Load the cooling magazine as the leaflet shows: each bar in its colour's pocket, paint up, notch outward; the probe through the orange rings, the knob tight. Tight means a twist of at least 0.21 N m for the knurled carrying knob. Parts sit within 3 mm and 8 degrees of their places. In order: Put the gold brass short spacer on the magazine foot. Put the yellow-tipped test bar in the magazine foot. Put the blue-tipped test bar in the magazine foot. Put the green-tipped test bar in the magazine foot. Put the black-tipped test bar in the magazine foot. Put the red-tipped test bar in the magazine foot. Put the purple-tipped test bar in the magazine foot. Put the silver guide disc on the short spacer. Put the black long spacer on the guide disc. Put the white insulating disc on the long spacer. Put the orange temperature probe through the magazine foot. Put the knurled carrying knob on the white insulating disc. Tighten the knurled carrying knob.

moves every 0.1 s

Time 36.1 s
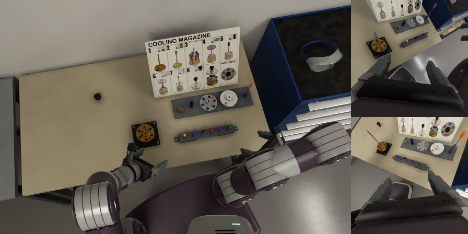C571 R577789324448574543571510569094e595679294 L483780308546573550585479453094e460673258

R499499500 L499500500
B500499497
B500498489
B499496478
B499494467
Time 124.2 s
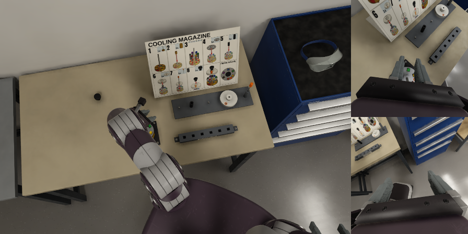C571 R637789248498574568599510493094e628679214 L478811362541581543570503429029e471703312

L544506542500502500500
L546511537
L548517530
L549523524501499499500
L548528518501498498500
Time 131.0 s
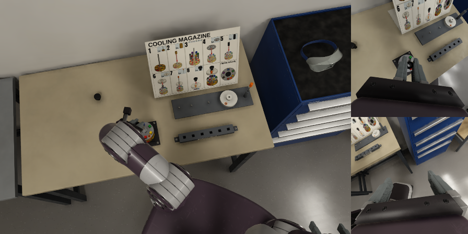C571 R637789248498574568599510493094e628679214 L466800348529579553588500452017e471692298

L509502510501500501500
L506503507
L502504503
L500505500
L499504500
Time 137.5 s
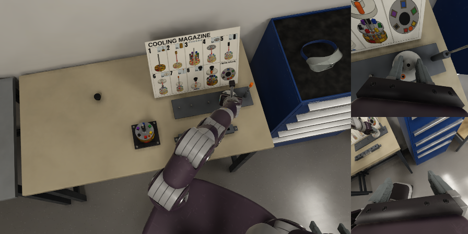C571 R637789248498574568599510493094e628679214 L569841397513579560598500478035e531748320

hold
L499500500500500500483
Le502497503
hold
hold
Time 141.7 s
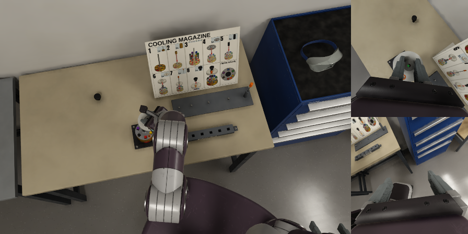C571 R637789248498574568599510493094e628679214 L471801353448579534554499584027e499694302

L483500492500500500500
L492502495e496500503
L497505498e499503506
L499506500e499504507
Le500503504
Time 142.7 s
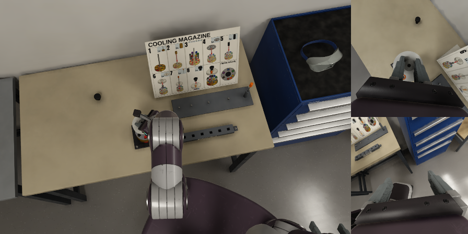C571 R637789248498574568599510493094e628679214 L466804351448579534554499584027e497695305

L500518501e500513516
L500515500e500511514
L500511500e500508511
L500507500e500505508
L500503499e500503503
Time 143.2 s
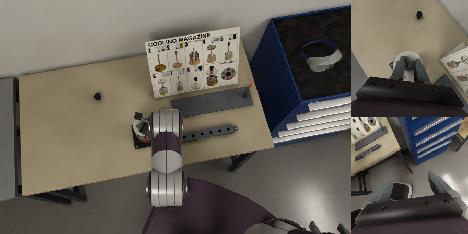C571 R637789248498574568599510493094e627679214 L466812351448579534554499584027e497701312

hold
hold
hold
L500500500500500500500
hold
hold
hold
L500499500
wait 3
L500500500500500500510
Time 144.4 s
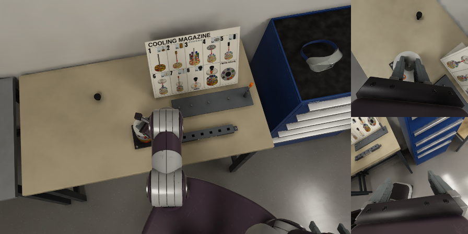C571 R637789248498574568599510493094e627679214 L466812351448578534554499584027e497701312

L500500500500500500509
hold
hold
hold
hold
L500490500499501500500
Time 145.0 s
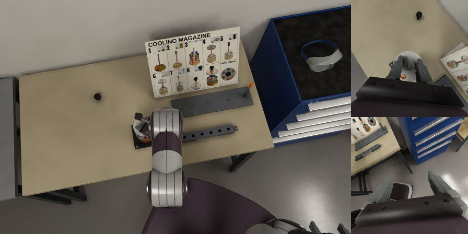C571 R637789248498574568599510493094e627679214 L466812351448578534554500584036e497701312

L504482502498503500500
L522484511496510503500
L541492519495518506500
L553497524494522507500
L557499526494522506497
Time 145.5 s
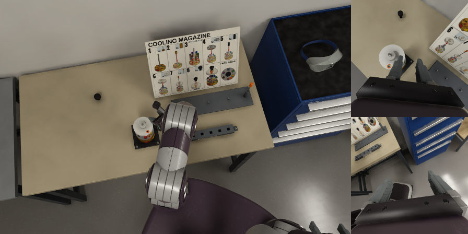C571 R637789248498574568599510493094e627679214 L485806359451577541574512567036e506696314

L559501526493521505497
L558501525494519504500
L559501524494517502500
L560501524494515500500
L560501524493514499500
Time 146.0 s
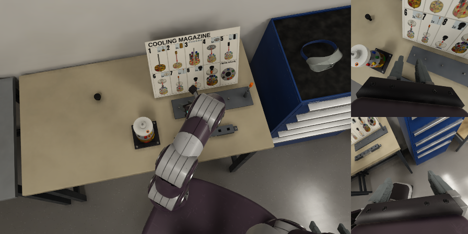C571 R637789248498574568599510493094e627679214 L517807372460580545589523539033e524698320

L560501524493514498500
L560502524492513497500
L560502524492513496500
L560501524491513494500
L561501523491513493497
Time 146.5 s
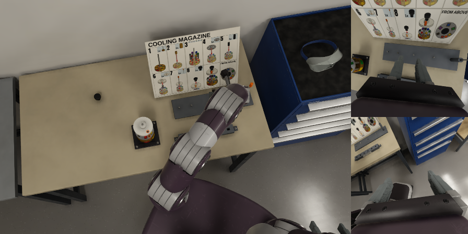C571 R637789248498574568599510493094e627679214 L549808384475589539597522513033e537702327

L561501523492514492500
L561501523492514491500
L560501522493515490500
L555500520495515489500
L543499516497512490500
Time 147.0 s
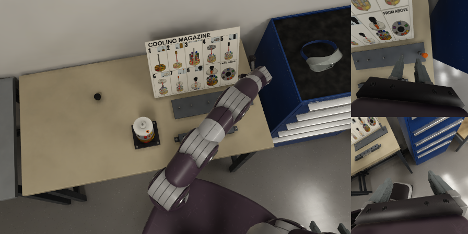C571 R637789248498574568599510493094e627679214 L581809396497595530599507486030e545714333

L531499512498509492500
L521499508499506494500
L513500505499504496500
L506499502
L501499501
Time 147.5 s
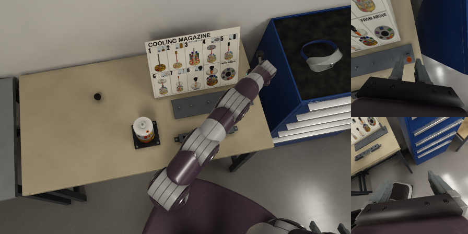C571 R637789248498574568599510493094e627679214 L589809399506596528598500478030e547721335

hold
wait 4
L498499499
hold
hold
hold
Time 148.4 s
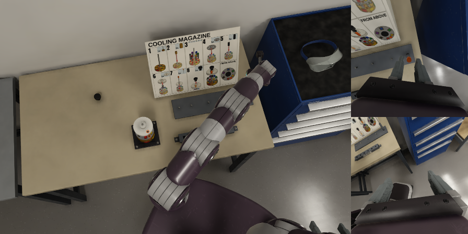C571 R637789248498574568599510493094e627679214 L589809399506596528598500478030e547721335

L498507498500500500496
L498514497500500500491
L498515498
L498510499
L498506499
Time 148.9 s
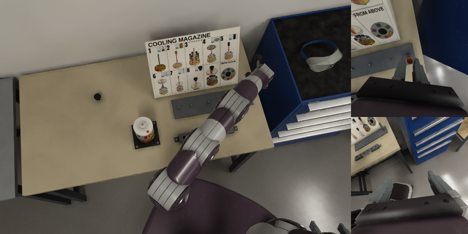C571 R637789248498574568599510493094e627679214 L589815398506596528598500478021e547725335

hold
hold
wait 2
L499499500501500499486
hold
L499499499500500500500
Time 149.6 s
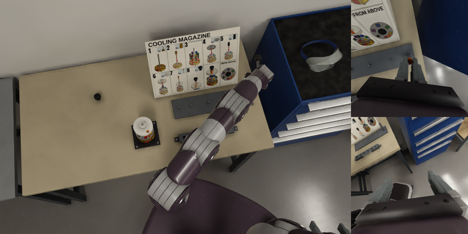C571 R637789248498574568599510493094e627679214 L589816398507596529598500478013e547725335

hold
hold
hold
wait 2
L498493499
L498485499
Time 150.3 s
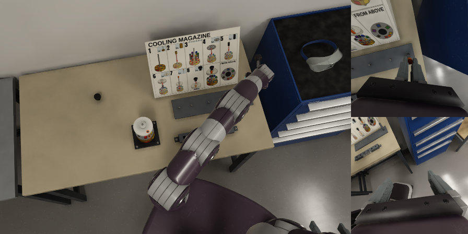C571 R637789248498574568599510493094e627679214 L589814398507596529598500478013e547724335

L498478500
L498472500
L495467497500500500500
L490466495501500500500
L486476494501499500500
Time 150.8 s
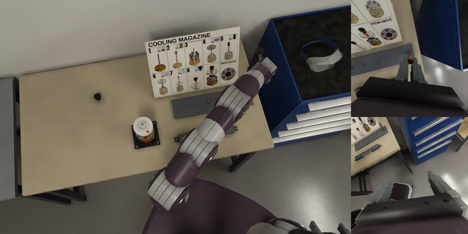C571 R637789248498574568599510493094e627679214 L587798397507595530598500478013e545711333

L482489492
L479495490500499501500
L475495488500498501500
L466493484500497502500
L457491480500497502500
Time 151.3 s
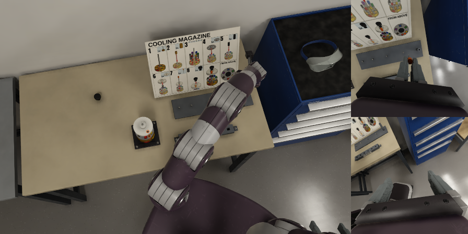C571 R637789248498574568599510493094e627679214 L573795390504595531598501482013e538699329

L450490476501496502500
L445490474501495502500
L443490473500495502500
L444490473500494502500
L444490473500493502500
